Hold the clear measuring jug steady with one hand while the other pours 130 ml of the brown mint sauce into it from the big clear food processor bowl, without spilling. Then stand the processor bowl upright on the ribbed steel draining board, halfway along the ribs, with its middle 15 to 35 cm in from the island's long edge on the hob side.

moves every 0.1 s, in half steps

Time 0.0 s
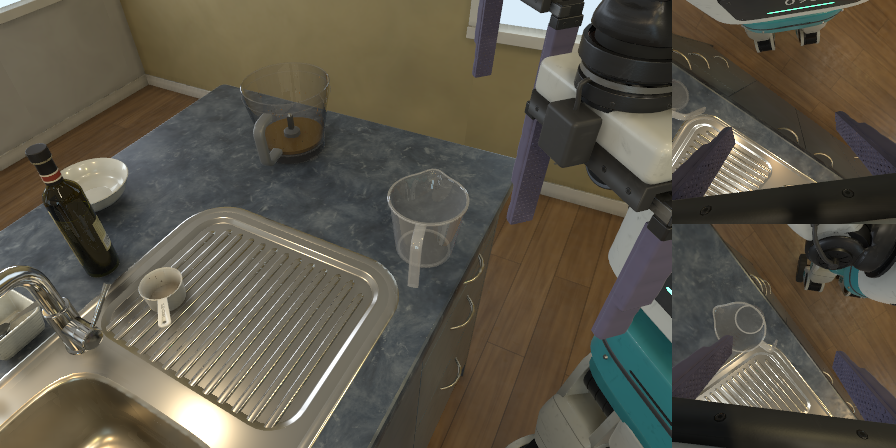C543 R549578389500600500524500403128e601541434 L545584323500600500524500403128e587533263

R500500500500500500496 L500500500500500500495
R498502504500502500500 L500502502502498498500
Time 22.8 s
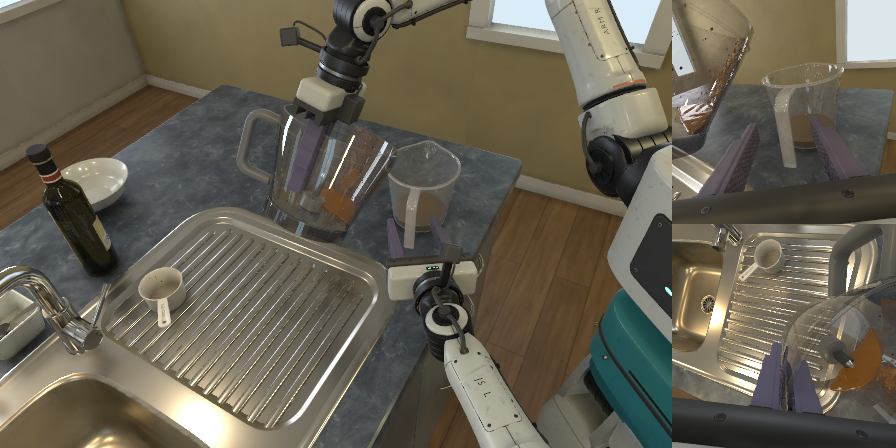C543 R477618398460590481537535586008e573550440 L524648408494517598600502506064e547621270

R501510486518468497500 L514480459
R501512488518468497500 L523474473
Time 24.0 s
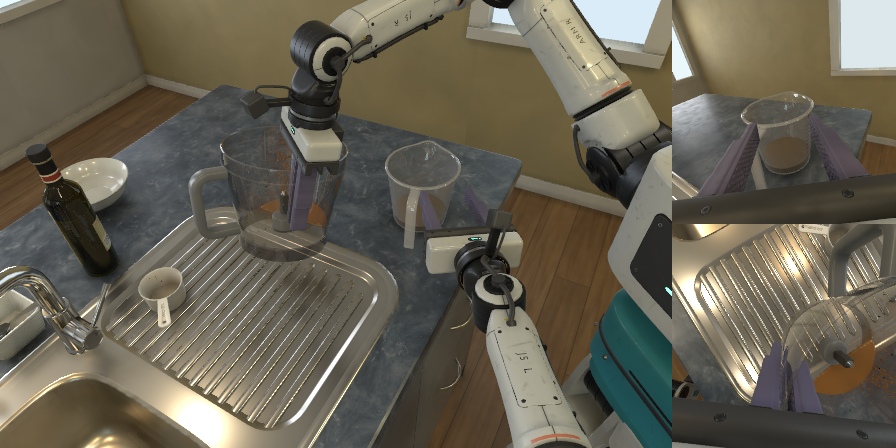C543 R476628388478597489463502593008e556552432 L538633408494517598600502506064e545609268

R504514464516468501500e471508483
R506516454518466501500e463518484
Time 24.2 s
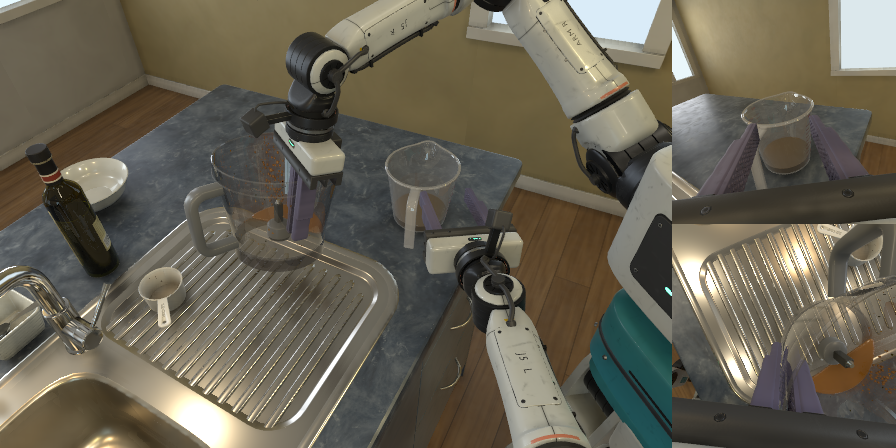C543 R476630386480597491455499589008e553553430 L538633408494517598600502506064e545609268

R508518446516466501500e461518480
R511518438516466501500e459516474
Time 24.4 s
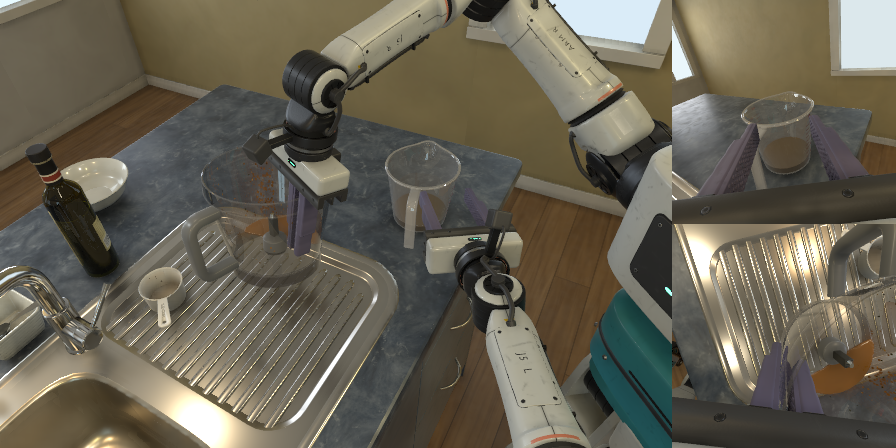C543 R477633379482598495441493580008e548555428 L537633408494517598600502506064e545609268

R513520435516466501500e457516468
R513522435514468501500e457520466
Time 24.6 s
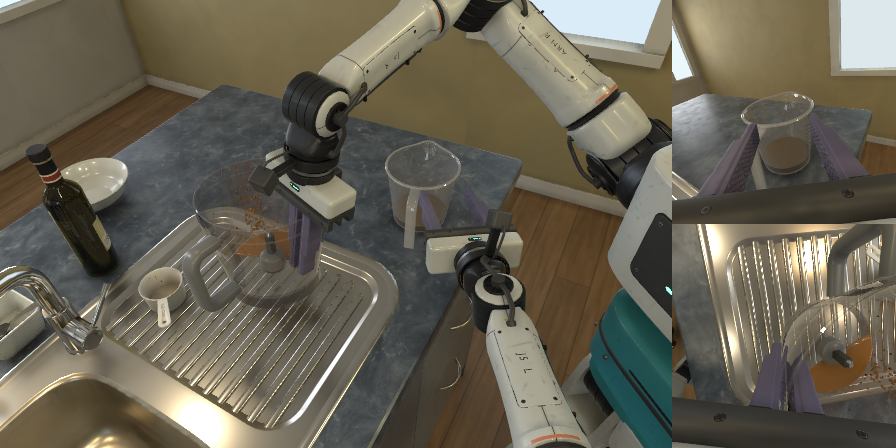C543 R478635373483599498433490573009e543557424 L538633408494517598600502506064e545609268

R511524438514470501500e459522466
R508528448512476503500e468514465
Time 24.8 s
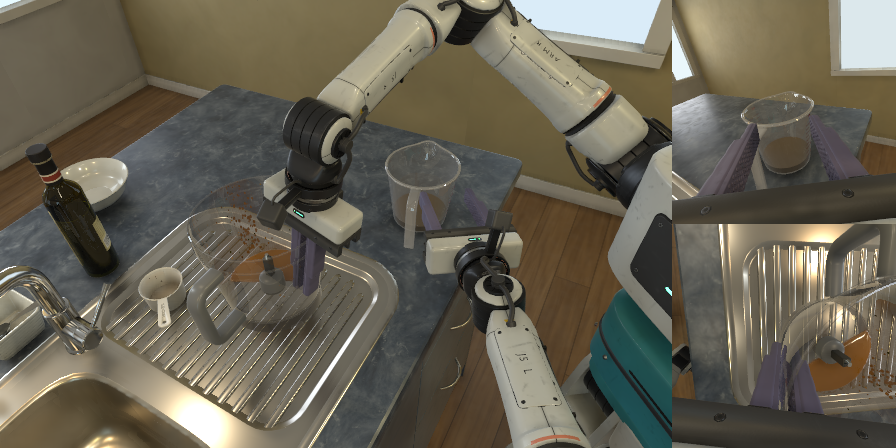C543 R480639365485599501422487562009e538560420 L537633408494517598600502506064e545609268

R506532458510480502500e478504465
R505534472506486502500e483504473
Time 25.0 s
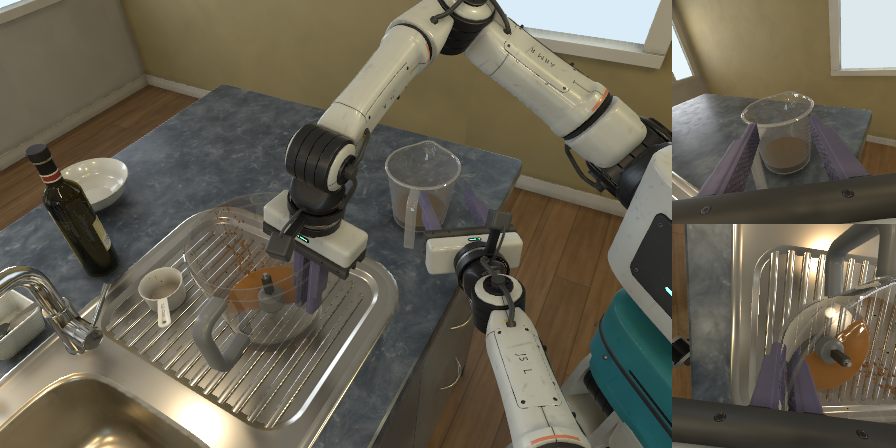C543 R480643360485599504418485555009e535561416 L538633408494517598600502506064e545609268

R503534484504492504500e489506483
R500532494e492506492
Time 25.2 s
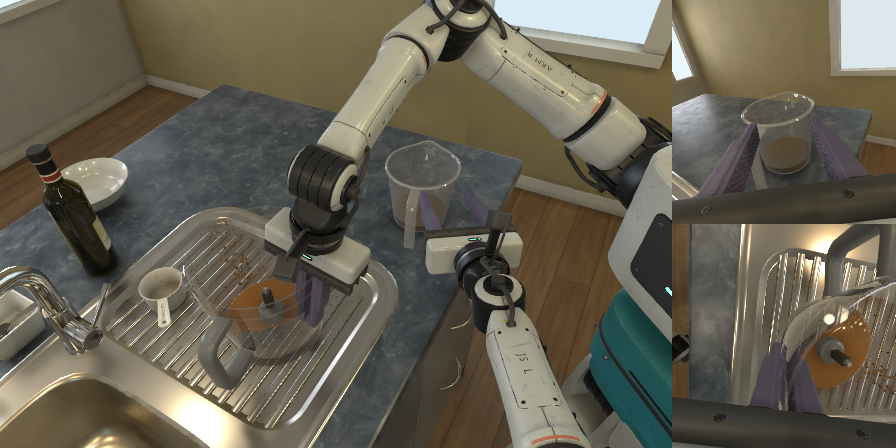C543 R481646358485599504416485552009e534562414 L537633408494517598600502506064e545609268

R500526498e494506496
R500516500e496504498
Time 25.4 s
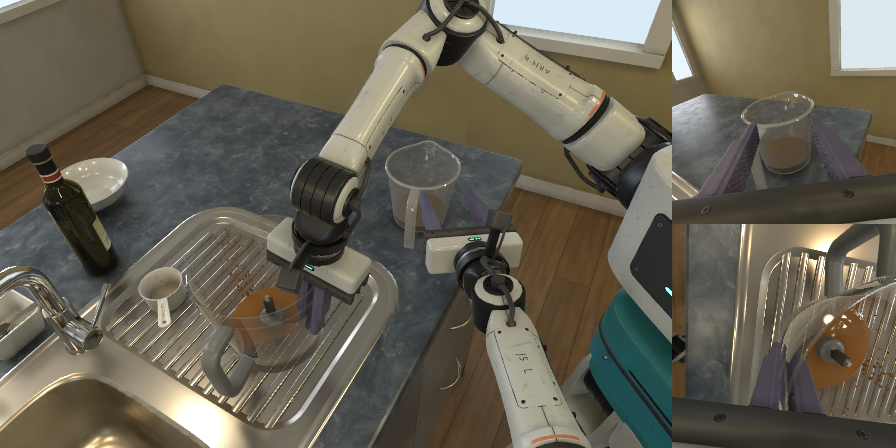C543 R481651357485599504416485552009e533563414 L537633408494517598600502506064e545609268

R500508500e498500498
R500504500e500498498
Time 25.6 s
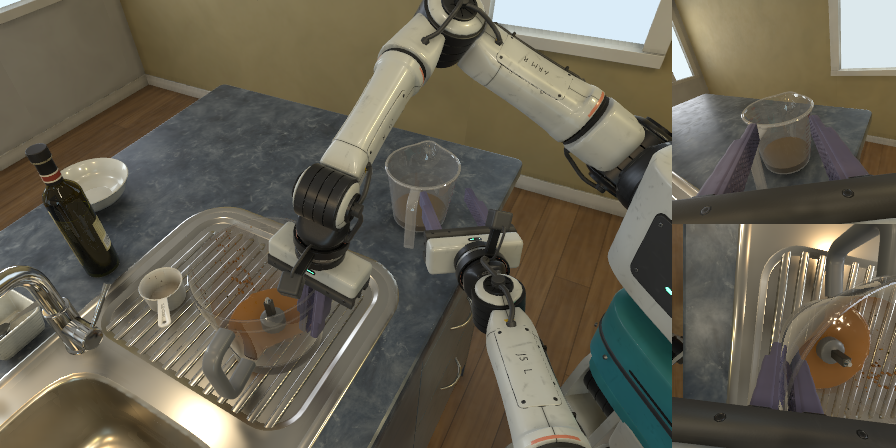C543 R481652357484599505416484552009e532564414 L538633408494517598600502506064e545609268

R500508502500498500540
R500504502500498498540
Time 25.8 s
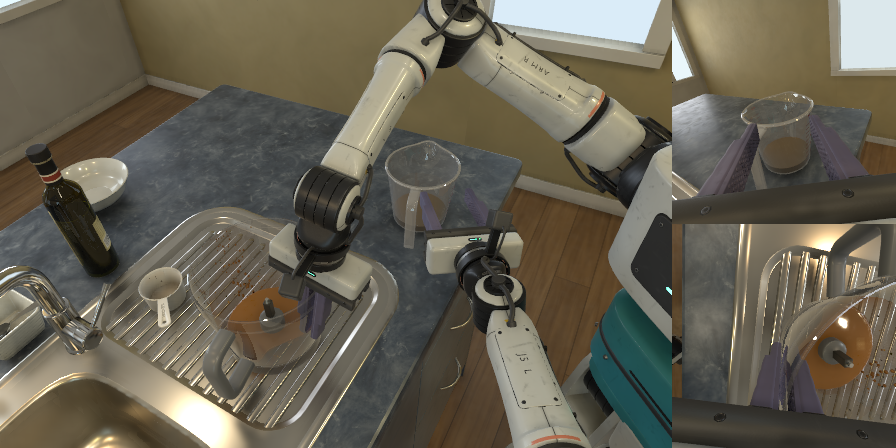C543 R481653357484599504416484551009e532564414 L538633408494517598600502506064e545609268

R500502502500500500540
R500504500500502500540
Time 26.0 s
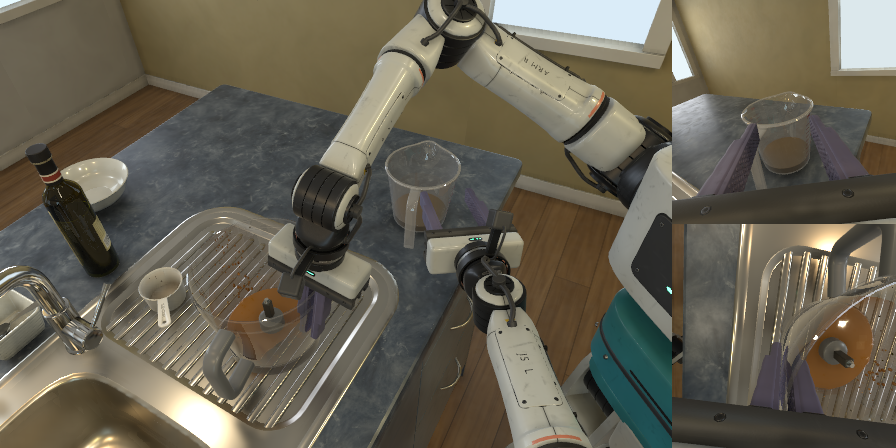C543 R481653357485599504415485551008e532564414 L538633408494517598600502506064e545609268

R500502500500500500540
R502500500500500500521
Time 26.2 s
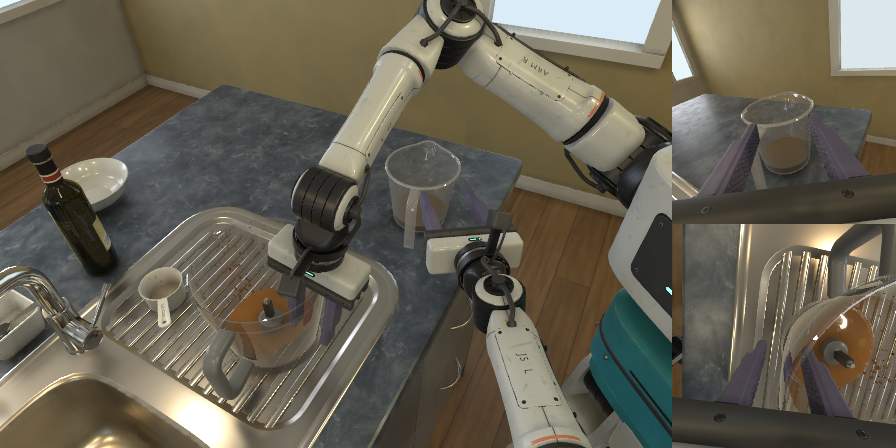C543 R481653357485599504416485551049e532564414 L538633408494517598600502506064e545609268

L500500500
hold
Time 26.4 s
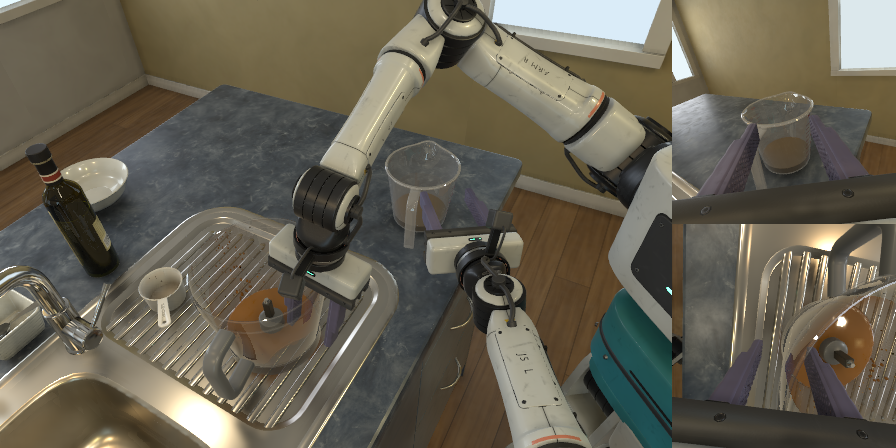C543 R481653357484599504416485552054e532564414 L538633408494517598600502506064e545609268

hold
hold
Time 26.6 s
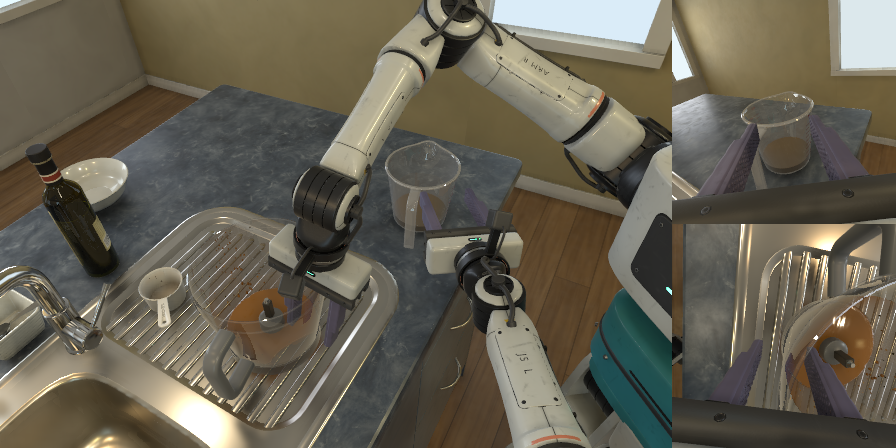C543 R481653357484599504416485552054e532564414 L538633408494517598600502506064e545609268

hold
hold
